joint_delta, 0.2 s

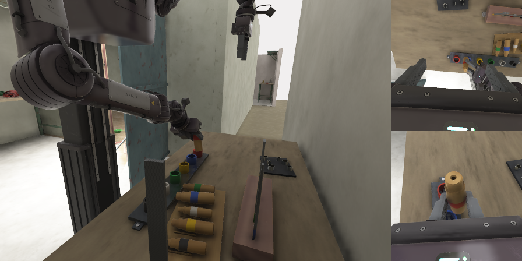R joints 18 13 -89 87 -1 -26 8, 245 221 123, 20 74 -64, 97 -9 20, 32. L joints -27 126 31 124 -70 25 146, 398 292 449, 0 0 -100, 0 -100 0, 110. Torso joints 931. Base. Camera 505 -512 379, -33 90 -28, 94 34 2

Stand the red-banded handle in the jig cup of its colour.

R475448528438473542551468 L499501501500500500501500
